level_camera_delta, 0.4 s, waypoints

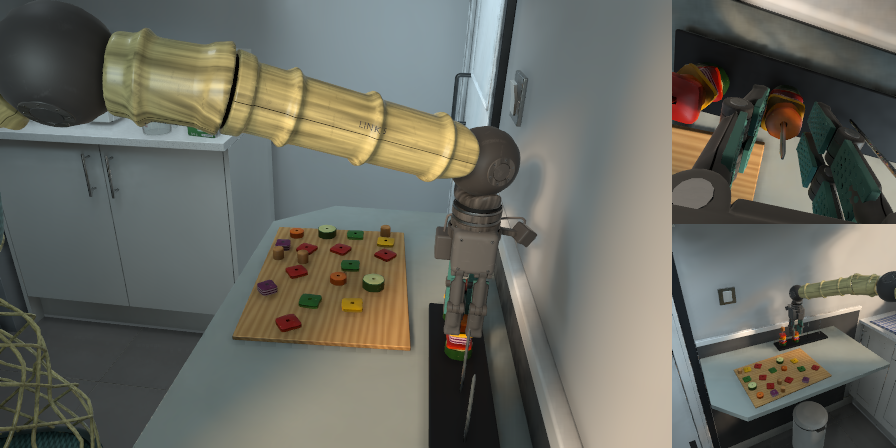R 186 441 632, 0 100 1, -16 1 -99, 39. Camera 525, 0 43 90, 100 -1 0

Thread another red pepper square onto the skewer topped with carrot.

R499461502
